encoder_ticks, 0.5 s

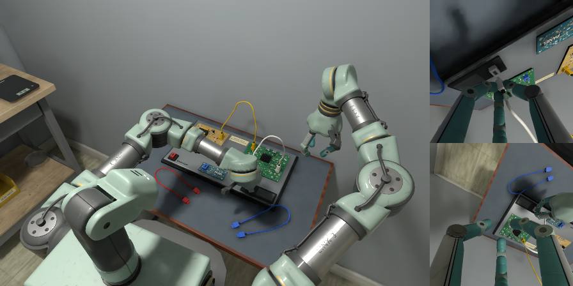R joints 118 33 -103 66 -115 126 84, 577 -271 1128, 0 0 -100, 11 99 0, 36, tips 0 -26 146, 23 13 146, -22 13 146. L joints 96 -2 -102 94 -148 100 156, 543 -95 932, 53 2 -85, 4 100 4, 6, tips 0 11 148, 7 -9 146, -6 -9 145. Torso joints 336. Base. Camera -90 -226 1744, 65 28 -71, 40 -92 1
3386,2424,875,2803,745,3487,3004,36,0,-26,146,23,13,146,-22,13,146,3137,2029,892,3117,361,3186,3825,6,0,11,148,7,-9,146,-6,-9,145,336,0,0,2048

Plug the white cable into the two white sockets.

3386,2427,873,2804,744,3487,3003,36,0,-26,146,23,13,146,-23,13,147,3128,2028,896,3109,368,3181,3820,29,0,-27,116,-6,19,128,8,19,127,336,0,0,2048
